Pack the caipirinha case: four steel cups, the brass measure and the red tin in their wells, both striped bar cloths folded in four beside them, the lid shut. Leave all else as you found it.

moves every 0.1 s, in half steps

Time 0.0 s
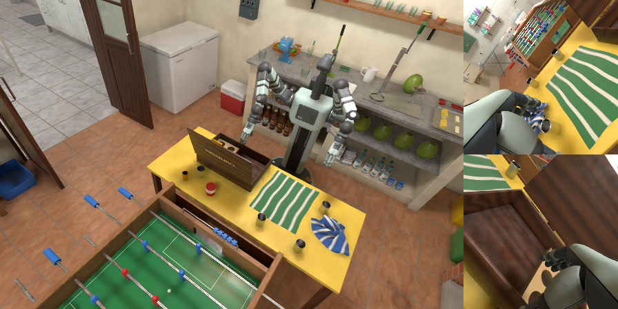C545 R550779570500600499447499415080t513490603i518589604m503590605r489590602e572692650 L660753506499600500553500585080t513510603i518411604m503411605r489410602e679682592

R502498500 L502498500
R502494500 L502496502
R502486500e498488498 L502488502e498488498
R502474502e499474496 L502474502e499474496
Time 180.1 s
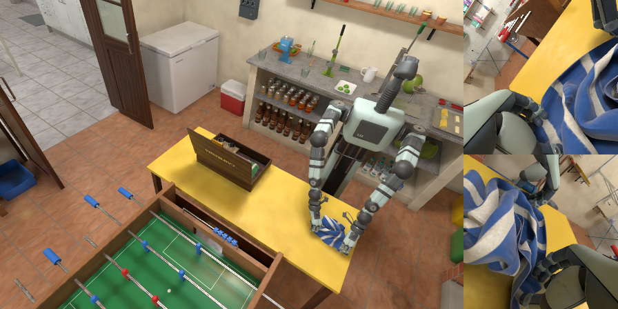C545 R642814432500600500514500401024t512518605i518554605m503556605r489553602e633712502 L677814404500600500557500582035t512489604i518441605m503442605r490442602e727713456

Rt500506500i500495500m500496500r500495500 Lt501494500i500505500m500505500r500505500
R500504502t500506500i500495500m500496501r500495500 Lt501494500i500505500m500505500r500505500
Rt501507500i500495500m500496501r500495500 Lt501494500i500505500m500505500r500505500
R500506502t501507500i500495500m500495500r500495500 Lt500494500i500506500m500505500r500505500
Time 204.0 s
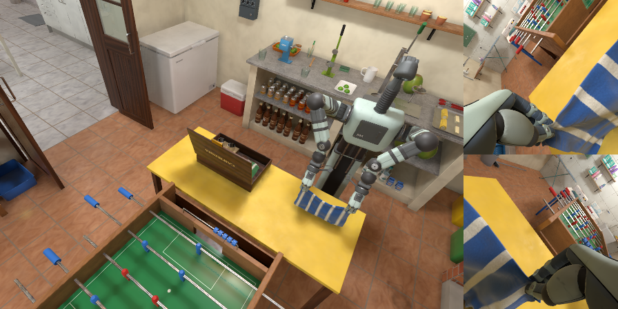C545 R625772464500600500449500414000t513531605i516542605m504542606r489539603e622670526 L674771434500600500551500586000t512465605i517456606m502456605r489462602e733671463

R485472474 L485472474
R493484486 L492486488
L500496498
hold
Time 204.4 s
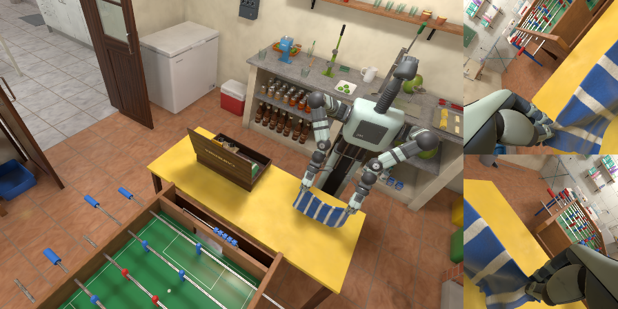C545 R623769461500600500449500414000t513531605i516542605m504542606r489539603e622668527 L673769432500600500551500586000t512465605i517456606m502456605r489462602e733670463

hold
hold
hold
hold
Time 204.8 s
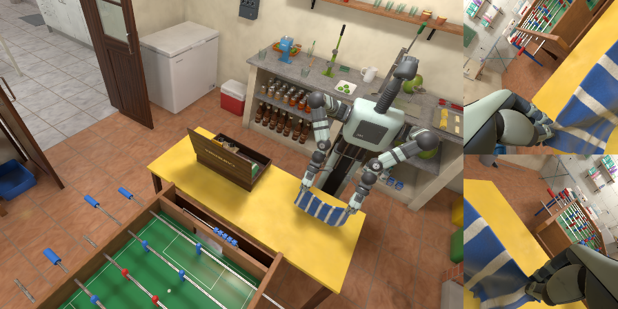C545 R623769461500600500449500414000t513531605i516542605m504542606r489539603e622668527 L673769432500600500551500586000t512465605i517456606m502456605r489462602e733670463

hold
hold
hold
hold
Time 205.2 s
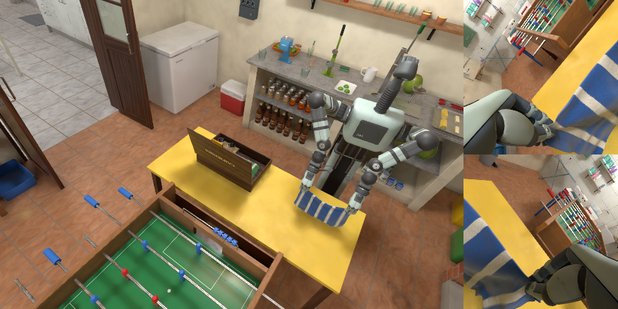C545 R623769461500600500449500414000t513531605i516542605m504542606r489539603e622668527 L673769432500600500551500586000t512465605i517456606m502456605r489462602e733670463

hold
hold
hold
hold
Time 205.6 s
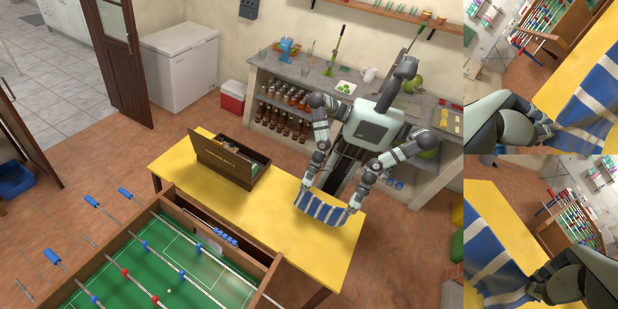C545 R623769461500600500449500414000t513531605i516542605m504542606r489539603e622668527 L673769432500600500551500586000t512465605i517456606m502456605r489462602e733670463

hold
hold
hold
hold
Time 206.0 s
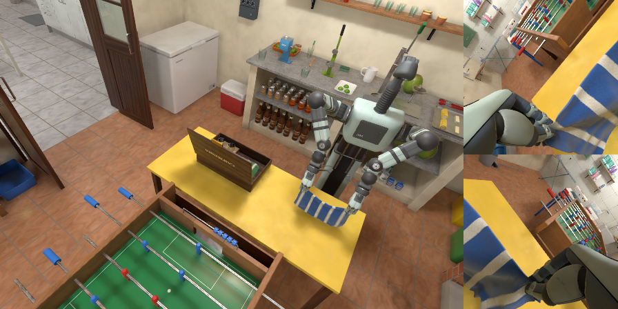C545 R623769461500600500449500414000t513531605i516542605m504542606r489539603e622668527 L673769432500600500551500586000t512465605i517456606m502456605r489462602e733670463

hold
R505520507 L505518505
R509540514 L510540512
R516548524 L515550526
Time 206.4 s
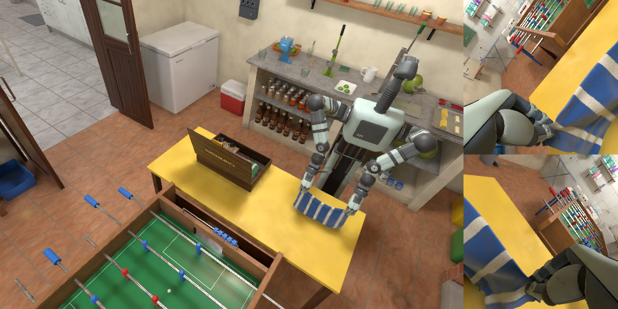C545 R624775463500600500449500414000t513531605i516542605m504542606r489539603e622671525 L674775433500600500551500586000t512465605i517456606m502456605r489462602e732673463

R523548535 L523550537
R531548549 L531546547e492528490
R535544556 L536542554
R535542556 L535542556
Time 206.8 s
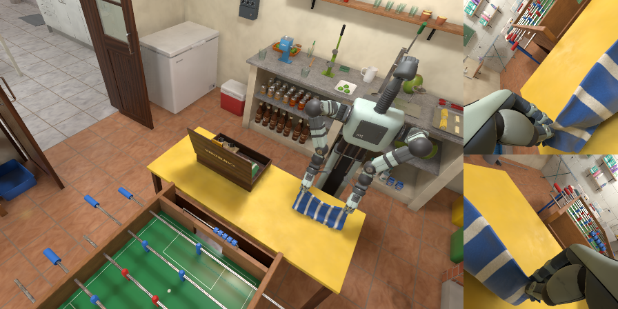C545 R631786473500600500449500414000t513531605i516542605m504542606r489539603e621677522 L680785444500600500551500586000t512465605i517456606m502456605r489462602e729678461

R533542556 L534544554
R533544556e493540484 L534544554
R534544554e496544481 L534542554
R533542556e501546478 L533542556
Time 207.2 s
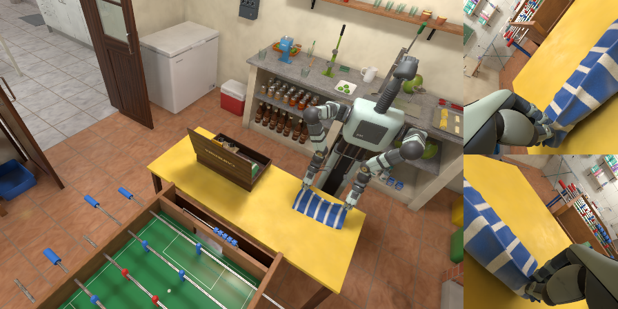C545 R638796485500600500449500414000t513531605i516542605m504542606r489539603e620685518 L687795456500600500551500586000t512465605i517456606m502456605r489462602e724685462

R535542556e503552476 L536544554
R535544556 L535544556e482562496
R534542554 L533542556e497578485
R533538550 L531540549e496578489
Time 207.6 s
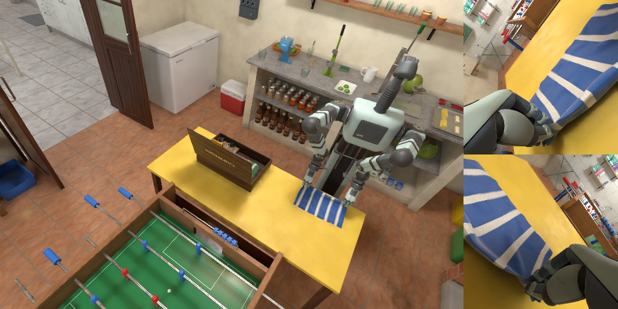C545 R645806498500600500449500414000t513531605i516542605m504542606r489539603e621698513 L694805468500600500551500586000t512465605i517456606m502456605r489462602e720698462

R530534543 L528536543e497570495
R522530533 L520530533e503560496
R514526521 L514526523e501544496
R508514512 L508514512
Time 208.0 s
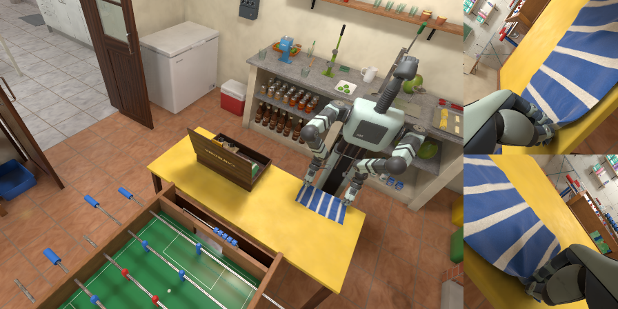C545 R648812504500600500449500414000t513531605i516542605m504542606r489539603e622710511 L698812474501600500551500586000t512465605i517456606m502456605r489462602e719711462

L503502505500500502500
hold
L502500500
L502500500
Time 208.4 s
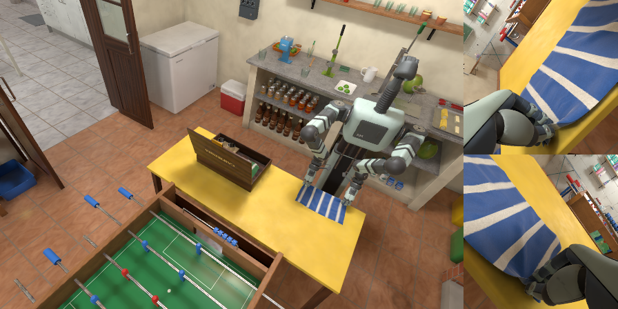C545 R648812504500600500449500414000t513531605i516542605m504542606r489539603e622711511 L698812474500600500551500586000t512465605i517456606m502456605r489462602e719712462

hold
Re523492478
Re543488462
Re551488460
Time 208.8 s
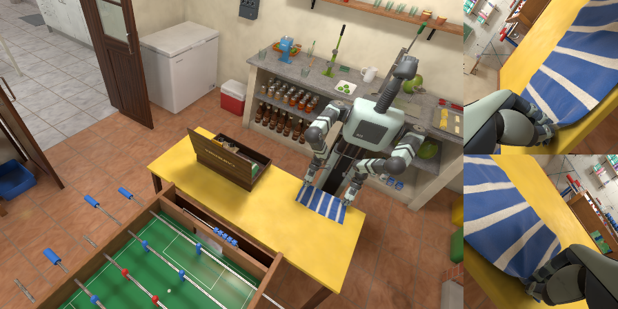C545 R648812504500600500449500414000t513531605i516542605m504542606r489539603e626709507 L698812474500600500551500586000t512465605i517456606m502456605r489462602e719712462

Re553490462
Re557490461
Rm500494497e558492469
R504498503t501512496i501496499m499500499r500505501 L503498505t502489496i500506498m501500499r499494501
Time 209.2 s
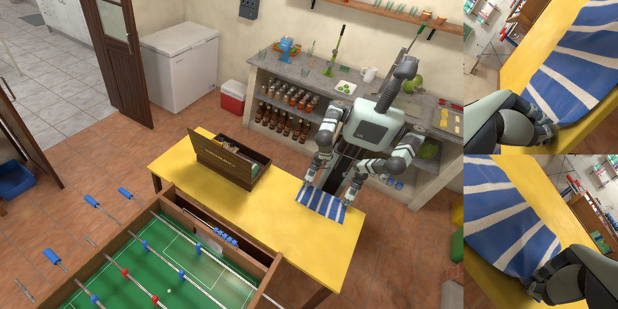C545 R649812504500600500449500414000t513531605i516542605m504542606r489539603e638708499 L698812474500600500551500586000t512465605i517456606m502456605r489462602e719712462

R505498505t500496499i502511501m499512500r499514501 L505498507t501506499i500491500m501488500r498482502
R506498511t500484500i501521501m500519500r499526501 L506496509t500519499i500484500m501483500r499476501
R509496514t500480500i500523500m500522500r500519499 L506496511t500523499i499480499m500480500r500481500
R511496515t500484500i500516499m500514500r501510499 L507496514t500518500i500484499m500487500r502491499
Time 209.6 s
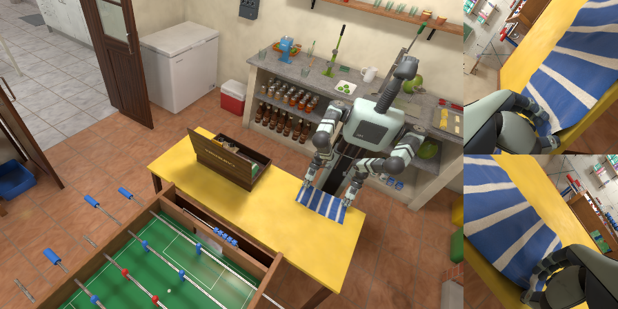C545 R649812506500600500449500414033t513517605i518562606m503562606r488561603e636711500 L699812476500600500551500586031t512482604i517439606m503438605r488439603e718713463

R509496514t500493500r501506499e488534510 L509494514t500508500i500492499r502493499
R508496518502500500500e529532490 L509494514
R511492515e579530465 L509492514
R513474507e627504449 L510476510r500499500
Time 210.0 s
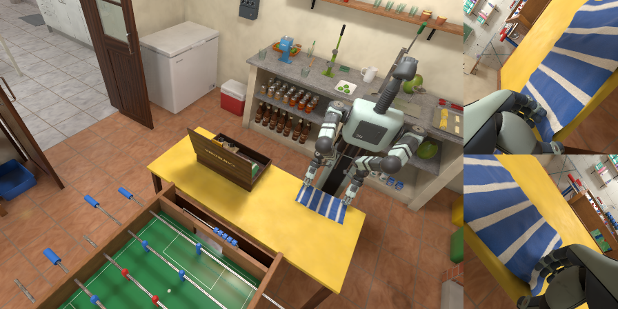C545 R651811509500600502449502414040t513513605i518566605m503566606r489565603e642718498 L700810479500600500551500586040t513487604i518434605m503434605r490434602e716714465

R508452500498500502500e638474453 L507456504e487452512
R501448496500500502500e578440477 L502458502500502500500e487442512
R497460493504498503500e480406500 L494472507500508498500
R499466485506492501500e419390524 L488480508500510498500
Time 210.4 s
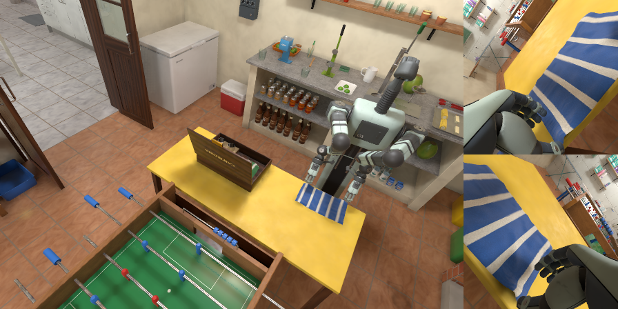C545 R651800507498600503451501413040t513513605i518566605m503566606r489566603e657706492 L700802480500600500554500584040t513487604i518434605m503434605r490434602e714705467

R504466480506488501500 L485482505500510500500
R508466479506488499500 L486486507500512500500
R508462471508484502500 L481490510500518500500e525496477
R509460457511476504500 L473496511500526500500
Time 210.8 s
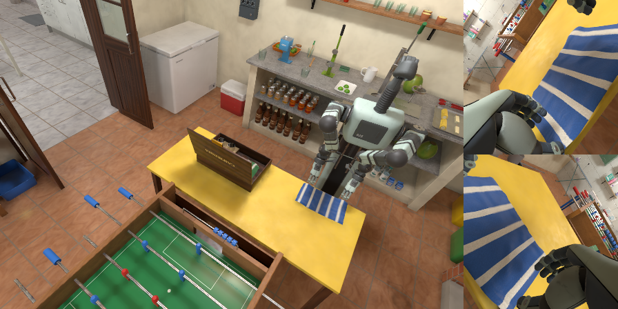C545 R651793500497600508461506408040t513513605i518566605m503566606r489566603e637686503 L695800481501600500564499577040t513487604i518434605m503434605r490434602e717702465

R508464451512468502500 L471500510502530500500
R505470454508464500500 L469500510502534500500
R500482461504462499500 L469500510500538500500
R500492471501462496500 L476500509500538500500
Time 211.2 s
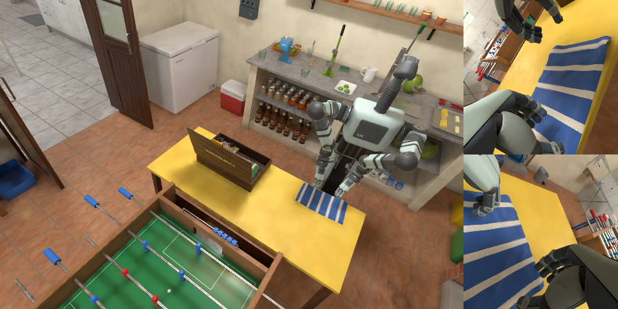C545 R651788491494599512486511402040t513513605i518566605m503566606r489566603e623678518 L688800482501600500582499557040t513487604i518434605m503434605r490434602e724699458

R499498475499462494500 L482500507500538502500
R496502473499460496500 L487502503500536502500
R493504464499460496500 L487502503500536502500
R489504455499462496500 L485500503500538502500
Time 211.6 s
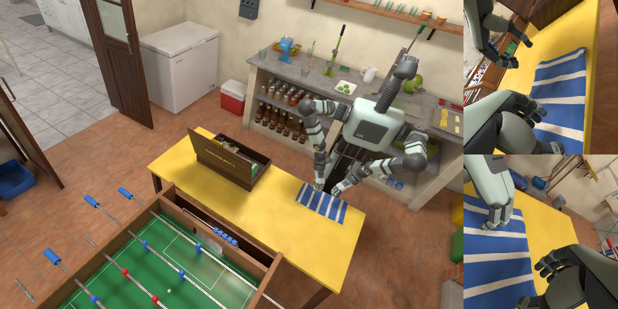C545 R650788483495599510516510402040t513513605i518566605m503566606r489566603e613681529 L685801483500600500595500532040t513487604i518434605m503434605r490434602e731697454

R486504450500462498500 L484500501502538502500
R485504446500462500500 L481502504502538500500
R491506447500462500500e506518481 L480502508500538500500
R499510455498462500500 L480502510500538498500
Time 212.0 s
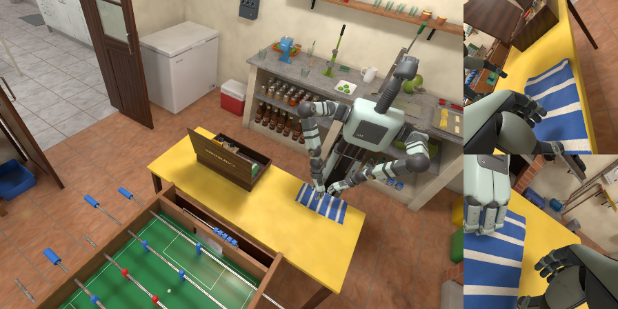C545 R647790471493599508544510411040t513513605i518566605m503566606r489566603e613684527 L680801484500600500600500504040t513487604i518434605m503434605r490434602e733696453

R507516467496462497500 L478502510502536498500
R517520477497464495500 L478500508500536500500
R525524487497464495500 L482502508500536500500
R534528495495464495500 L484502507500536500500
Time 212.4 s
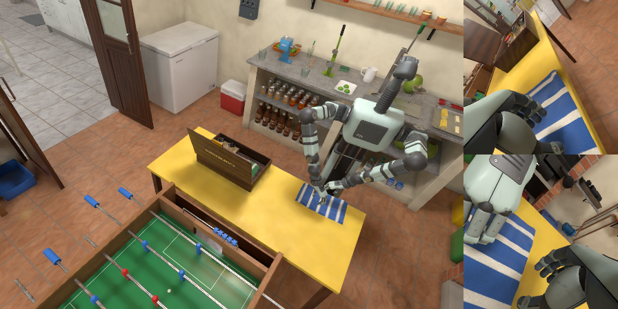C545 R650795466495600504568506427040t513513605i518566605m503566606r489566603e616689521 L675802485501600500597499476040t513487604i518434605m503434605r490434602e731695454

R538532502495464493500 L486502507500536500500
R540532504495464493500 L488502508500536502500
R536536503497468493500 L492508509500530502500
R528542502499478496500 L494522507502520500500
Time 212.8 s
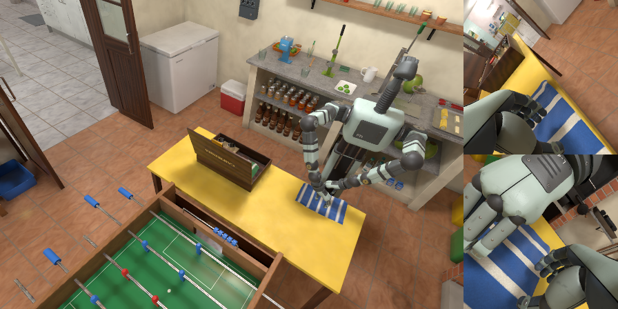C545 R658803466499600501584501446040t513513605i518566605m503566606r489566603e618697515 L672804487500600500588500453040t513487604i518434605m503434605r490434602e728696456

R518544502498486498500 L497534504502512500500
R508542502 L500538502
R502532502 L502530500
L502514500
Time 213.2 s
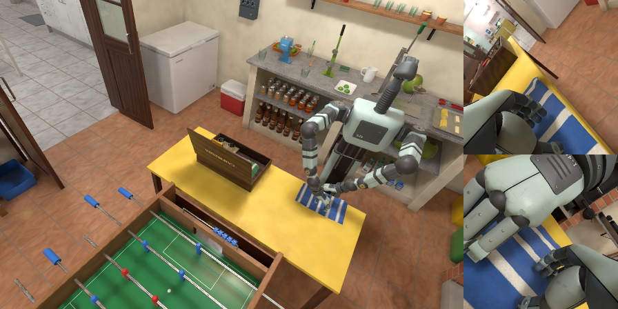C545 R660811466500600500586500450040t513513605i518566605m503566606r489566603e621705512 L672811487500600500586500450040t513487604i518434605m503434605r490434602e726703457

L502502502
hold
hold
hold
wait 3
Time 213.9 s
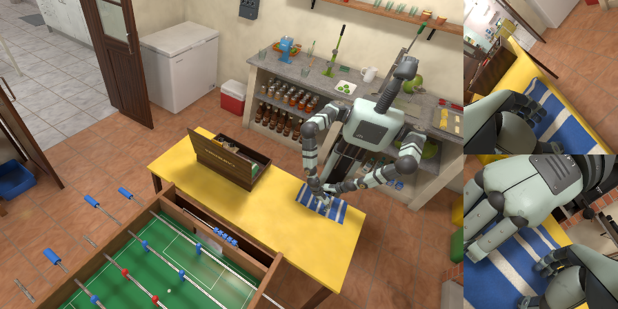C545 R660811466500600500586500450040t513513605i518566605m503566606r489566603e621705512 L672811487500600500587500450040t513487604i518434605m503434605r490434602e726704457

R502508502 L504508501
R501514504 L504516503
R503510505 L502512502
hold
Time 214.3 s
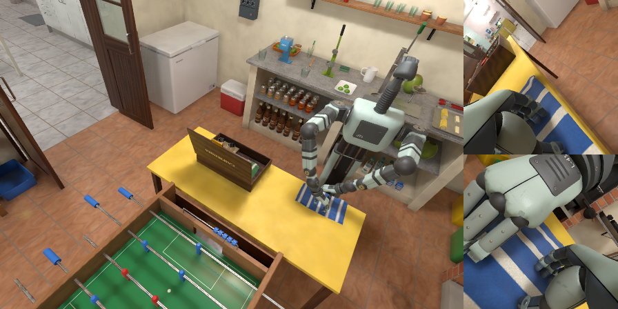C545 R659813467500600500586500450040t513513605i518566605m503566606r489566603e621707512 L672814487500600500587500450040t513487604i518434605m503434605r490434602e726706457

R502498500
hold
hold
R502502500 L502500500
R502506500 L502504500
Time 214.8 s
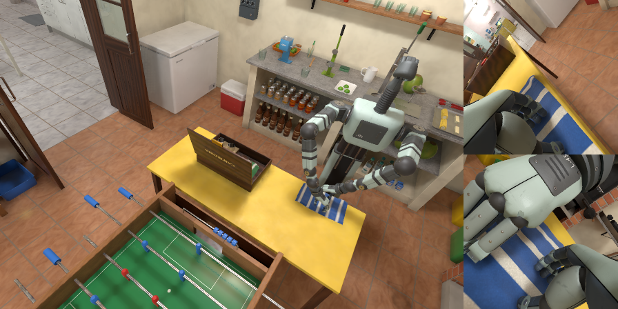C545 R659814466500600500586500450040t513513605i518566605m503566606r489566603e621707512 L672814487500600500587500450040t513487604i518434605m503434605r490434602e726706457

R502506502 L502506500
R502506502 L502506500
Rt500501499 L502508500
L502508500498502500500
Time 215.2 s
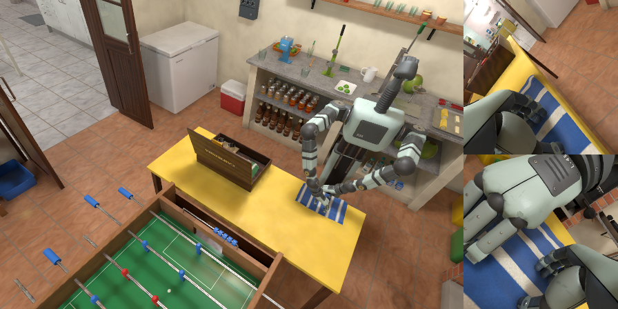C545 R660814466500600500586500450040t512512605i518566605m503565605r489566603e621707512 L671814487500600500587500450040t512488604i518435605m503435605r490434602e725707457

Rm501501500 Li500499501
L504506499500500500500
Lt500498500
Ri499500500 Lm500499501
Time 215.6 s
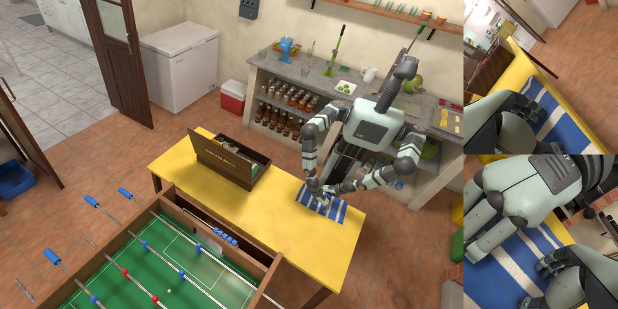C545 R660814466500600500586500450040t513513604i518565605m504565605r489566603e621708512 L671814487499600500586501449040t513488604i517435605m503435605r490434602e725707457

Rt500502500i499499500m500499500r500498500 Lt500498500i500502500m500501501r500502500
Rt500505500i500495500m500496500r500494500 Lt500495500i500505500m500505500r500505500
L502506500r500505500
Rm500496500r500494499 Lt500495500i500506500m500505500r500505500
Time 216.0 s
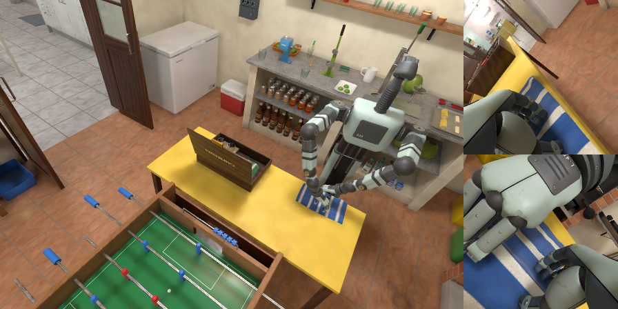C545 R660814466500600500586500450034t513515604i518562605m504562605r489560603e621708512 L671814487499600500586501449034t513485605i517438606m503439605r490438602e725707457

Rt500504500i500495500m500496500r500494500 L504504499t500495500i500506500m500505500r500505500
Rt500504500i500495500m500496500r500494500 Li500506500m500505500r500505500
Rt500504500i500495500m500496500r500495500 Lt500495500i500506500m500505500r500505500
Rt500504500i500495500m500496500r500494500 Lt500495500i500506500m500505500r500505500
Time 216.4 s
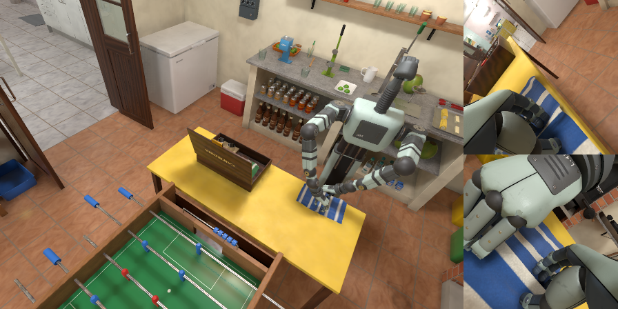C545 R660814466500600500586500450027t513518604i518558605m504558605r489554602e621708512 L671814487499600500586501449024t512482605i517444606m503444605r490444602e725707457

Rt500504500i500495500m500496500r500494500 L504506499t500495500i500506500m500505500r500505500
Rt500504500i500495500m500496500r500494500 Lt500494500i500507500m500505500r500505500
Rt500505500i500495500m500496500r500494500 Lt500494500i500507500m500505500r500505500
Rt500505500i500495500m500496500r500494500 Lt500494500i500507500m500505500r500505500
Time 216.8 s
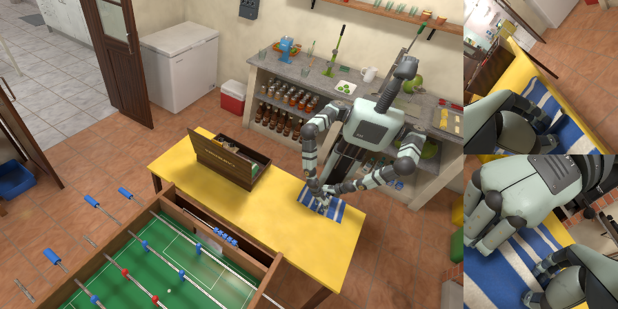C545 R660814466500600500586500450019t513521604i518553606m504553605r489547603e621708512 L671814487499600500586501449013t512476605i517451606m503450605r490450602e725707457

Rt500505500i500494500m500496500r500494500 L504504499t500494500i500508499m500505500r500506500
Rt500505500i500494500m500496500r501494500 Lt500494500i500508499m500505500r500506500
Rt500505500i500494500m500496500r501494499 L504506499t500493500i500508498m500506500r500506500
R499504504t500506500i500493500m500496501 Lt500497499i500507498m500506500r500506500
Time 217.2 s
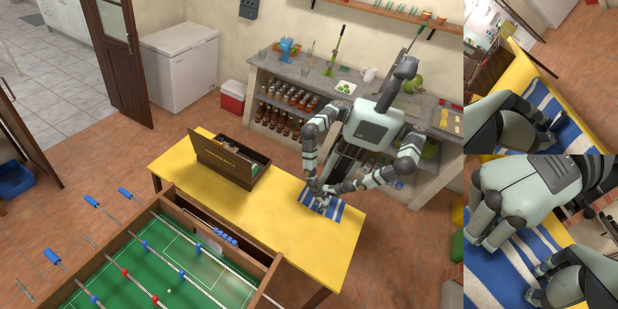C545 R660814466500600500586500450010t513525605i518547606m504548605r490540602e621708512 L671814487499600500586501449006t512474606i518456606m503455606r490457603e725707457

Rt500506500i500493499m500496500 Li500503499m500506499r500505500
Rt500506500i500492498m500495500r500499500 L504506499t500493498i500503499m500502499
R499506504t500507500m500494500 Lt501486497i499505498m501502498
Rt500503499i499494498 Lt502480495i499508497m501503498
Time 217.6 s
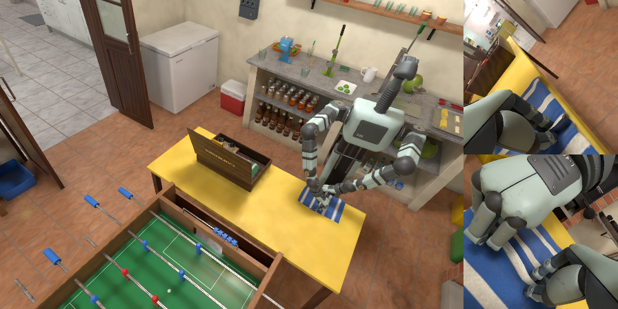C545 R660814466500600500586500450002t513528606i519542606m504544606r490538602e621707512 L671814487499600500586501449002t512473605i518459605m503457605r490461603e725707457

Rm500494499 Lt502477493i499509496m501505497
R497506504t500509498i499497499m500498499
Rt500516496i499495498m500497498 Li498510496
Rt501521493i499491496m500496497
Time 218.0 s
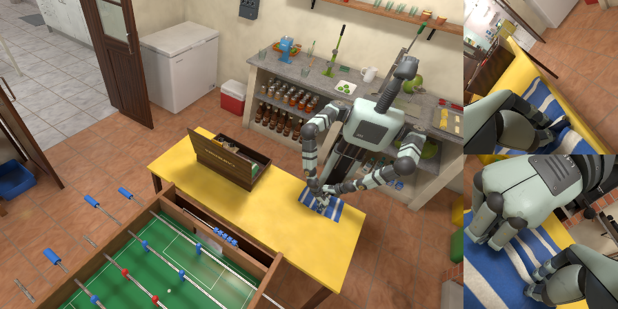C545 R660814466500600500586500450001t513529606i518542606m504542606r490538602e621707512 L671814487499600500586501449000t511470605i517458605m504457605r490461603e725707457

Rt501522492i499490496m500495497
Lm500505498
R502504502
Ri498489495 Lr500501499
hold
Rm501494497
hold
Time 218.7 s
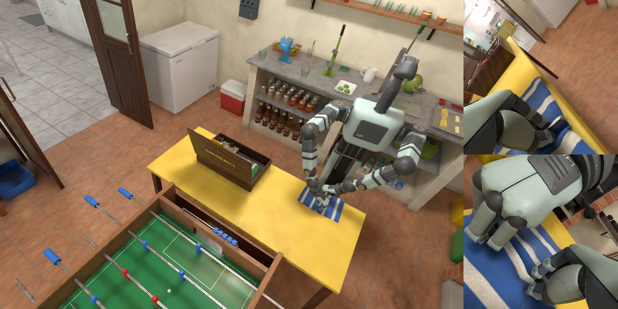C545 R660814466500600500586500450000t514530605i520542605m503543606r490538602e621707512 L671814487499600500586501449000t510471605i514458605m504458605r489461602e725707457

R502496502 L504496499
R501472504 L503474496
R502446502m500494497 L502448498
R503426505 L502426498
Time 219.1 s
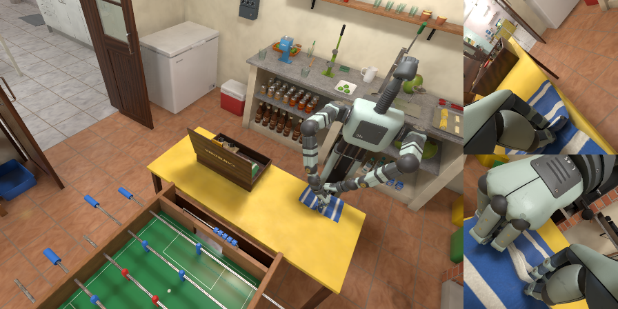C545 R660806467500600500586500450000t514530605i520542605m503543606r490538602e620702513 L671806487500600500586500449000t510470605i514458605m504458605r489461602e726701457

R501418504 L501416496500500498500
R498418498500502500500 L499418494
R494416491 L495418487
R490410481500502500500 L488412479500502500500
